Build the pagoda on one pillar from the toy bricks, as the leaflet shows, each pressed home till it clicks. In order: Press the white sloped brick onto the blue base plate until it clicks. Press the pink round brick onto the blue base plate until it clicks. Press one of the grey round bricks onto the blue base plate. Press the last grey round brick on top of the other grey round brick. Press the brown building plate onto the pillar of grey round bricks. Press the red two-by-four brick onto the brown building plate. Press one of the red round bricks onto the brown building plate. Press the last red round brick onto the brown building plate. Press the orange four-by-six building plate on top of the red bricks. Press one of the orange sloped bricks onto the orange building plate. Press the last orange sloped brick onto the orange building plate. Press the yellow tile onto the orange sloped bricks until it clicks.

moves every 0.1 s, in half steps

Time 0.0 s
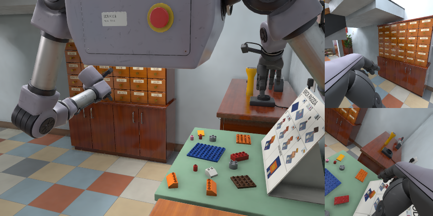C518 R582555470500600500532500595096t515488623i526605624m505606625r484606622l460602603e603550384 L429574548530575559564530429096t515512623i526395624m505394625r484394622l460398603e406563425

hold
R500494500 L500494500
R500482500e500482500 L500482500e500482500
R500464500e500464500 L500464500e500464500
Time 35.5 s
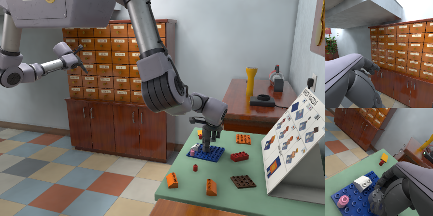C518 R542621499496600503513498599023t515527624i522565625m505565625r488543555l472540551e497542414 L384555627539575554552530420096t515512623i526395624m505394625r484394622l460398603e343544509

R500506502
R498510500
R497514497
R495518497
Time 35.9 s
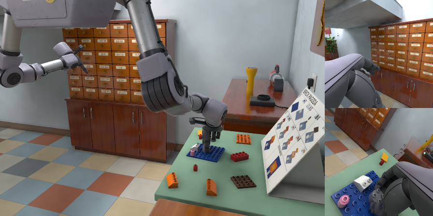C518 R541622499497600503513497599023t515527624i522565625m505565624r488543555l472540551e497543414 L384555627539575554552530420096t515512623i526395624m505394625r484394622l460398603e343544509

R495518497
hold
hold
R497512497t505537484i498480493m500484493
R499508498t503530489i499484495m500487495
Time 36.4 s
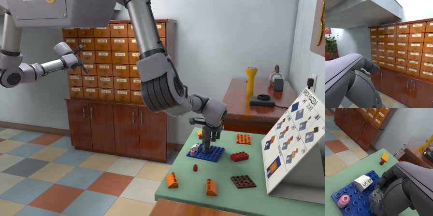C518 R541622499497600503513498599023t515527624i522565625m505565624r488543555l472540551e496543414 L384555627539575554552530420096t515512623i526395624m505394625r484394622l460398603e343544509

R499504498t501510498i500495499m500495499
R500502500t500499500i500501500m500501500
Rt500499500
R500500500t500499500i500501500
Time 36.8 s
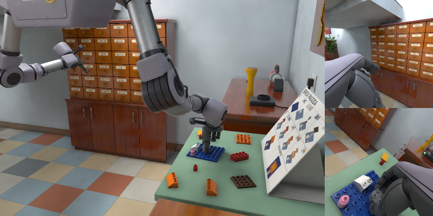C518 R541622499497600503513498599027t515524624i522567625m505567625r488543555l472540551e497543414 L384555627539575554552530420096t515512623i526395624m505394625r484394622l460398603e343544509

R500486500m500501500
R501472502500502498500t500498500i500503500m500503500
R508460518506504493500t500494500i501507500m500508500r500499503l500499502
R514456538513508487500t501493500i501508500m500508501r500499505l501498505
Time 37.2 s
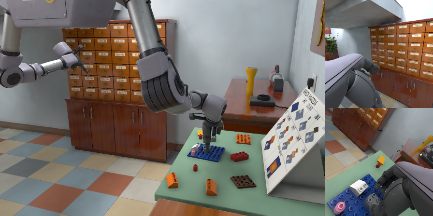C518 R543616501500600505515495599036t514521624i523572626m505572625r488542557l472539552e497542413 L384555627539575554552530420096t515512623i526395624m505394625r484394622l460398603e343544509

R521464557519510482500t501496500m500505501r500499506l501497506
R523476567521510480500i500502500r500499506l500499505
R529486575522512478500r500499505l500500504
R530490579522512478500r500499504
